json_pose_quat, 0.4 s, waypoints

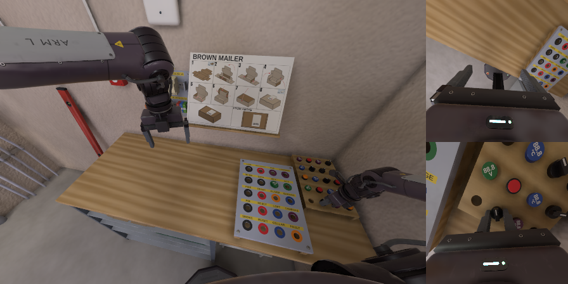R 330 -597 60, 17 4 -98, 23 -97 0, 26. L 513 65 400, 0 0 -100, 0 -100 0, 110. Base. Camera 137 -18 738, 71 -13 -69, -18 -98 0
{"right": {"position": [0.330, -0.597, 0.060], "rotation": [0.010, -0.990, -0.114, -0.087], "gripper": 0.026}, "left": {"position": [0.513, 0.065, 0.400], "rotation": [0.001, -1.000, 0.000, 0.001], "gripper": 0.110}, "base": [0.000, 0.000, 0.000]}

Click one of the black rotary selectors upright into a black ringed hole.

{"right": {"position": [0.330, -0.590, 0.112], "rotation": [0.009, -0.990, -0.109, -0.087], "gripper": 0.001}, "left": {"rotation": [0.001, -1.000, 0.000, 0.002]}}
